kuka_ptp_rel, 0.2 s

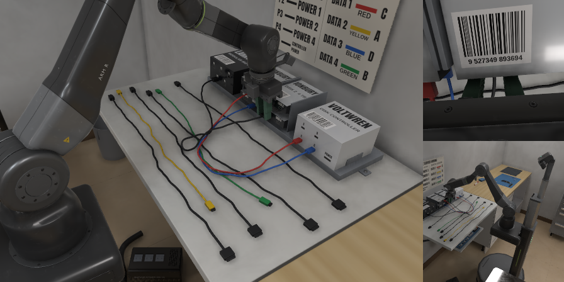R joints -14 49 69 -3 52 15, 684 82 53, 16 0 -99, 1 -100 0, 23. Torso joints 490. Base. Camera 114 -567 575, 41 69 -59, 86 -51 1

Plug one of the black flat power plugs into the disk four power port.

PTP_REL {A1 -0.06, A2 -0.23, A3 0.37, A4 -0.01, A5 -0.21, A6 0.10}
GRIP(0.0)
